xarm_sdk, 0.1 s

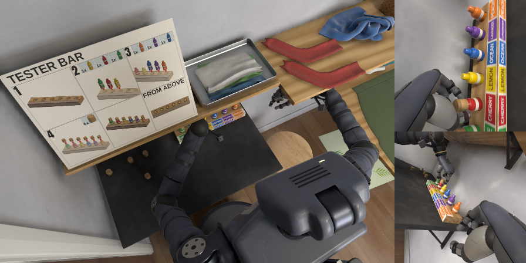R 469 -386 73, 16 50 -85, 52 69 50, 10, tips 15 29 124, 15 65 125, 6 43 74, -10 40 66, -21 39 60. L 578 -13 75, 32 28 -90, -64 76 0, 10, tips 16 -29 125, 16 -63 126, 6 -45 63, -11 -43 56, -22 -42 51. Base. Camera 98 219 1085, 38 -20 -90, -47 -88 0
right.set_servo_cartesian([469.2, -386.4, 72.7, 149.6, -8.6, 147.9])
right.set_gripper_position(90)
right.move_thumb(15.4, 28.9, 124.2)
right.move_index(15.5, 64.8, 125.2)
right.move_middle(6.2, 43.2, 74.3)
right.move_ring(-9.6, 39.9, 65.6)
right.move_little(-21.1, 39.3, 59.9)
left.set_servo_cartesian([578.2, -13.3, 74.8, 179.9, 25.2, -139.9])
left.set_gripper_position(93)
left.move_thumb(15.6, -28.5, 124.6)
left.move_index(15.7, -63.2, 126.1)
left.move_middle(6.4, -44.8, 62.6)
left.move_ring(-10.6, -43.0, 55.8)
left.move_little(-21.9, -41.6, 50.8)
base.move(0.0, 0.0, 0.0)

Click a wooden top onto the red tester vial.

right.set_servo_cartesian([469.5, -386.3, 72.5, 149.6, -8.6, 147.9])
right.move_thumb(15.3, 29.4, 124.2)
right.move_index(15.4, 64.0, 125.1)
right.move_middle(6.0, 43.6, 73.7)
right.move_little(-20.9, 39.3, 60.0)
left.set_servo_cartesian([579.3, -13.0, 73.6, 179.8, 25.2, -139.9])
left.set_gripper_position(126)
left.move_thumb(15.6, -25.5, 124.6)
left.move_index(14.7, -66.2, 126.1)
left.move_middle(6.4, -44.9, 63.3)
left.move_ring(-10.8, -43.2, 55.3)
left.move_little(-21.4, -41.6, 50.9)
base.move(0.2, 0.0, 0.0)
